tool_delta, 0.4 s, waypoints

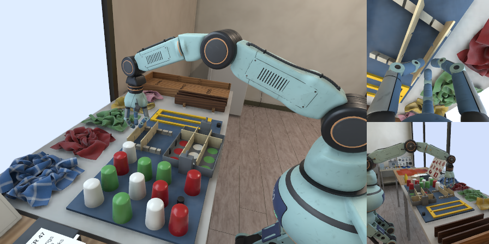R -166 453 799, 0 100 0, -97 0 26, 16, tips 0 -16 147, 13 8 147, -14 8 146. Base. Camera 1331, 4 47 88, 100 -8 0

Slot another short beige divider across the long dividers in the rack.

R500500516500500500489t500507500i495497500m504498500 B500500500
